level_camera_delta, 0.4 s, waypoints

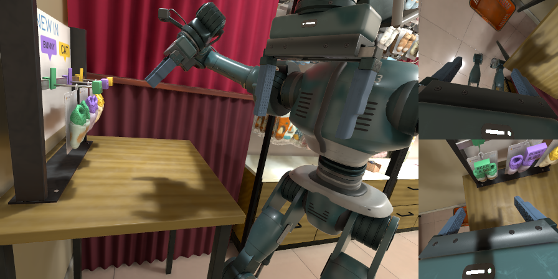R -141 20 556, -59 78 -20, -31 0 95, 110. L 122 30 285, 0 100 0, -62 0 79, 110. Base. Camera 304, 4 26 96, 99 -14 0

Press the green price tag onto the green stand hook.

done
